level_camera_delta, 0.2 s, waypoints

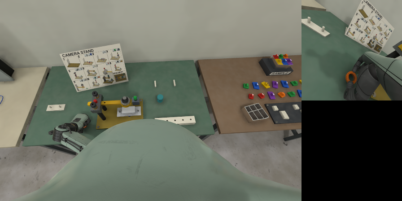R -462 931 321, 0 100 0, 11 0 99, 19, tips 22 29 129, 23 81 131, 8 53 78, -13 50 69. Base. Camera 942, 0 87 49, 100 0 0

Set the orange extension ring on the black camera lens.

R513471486500502500485t500504498i501494499m500501498r500500499 B500500500
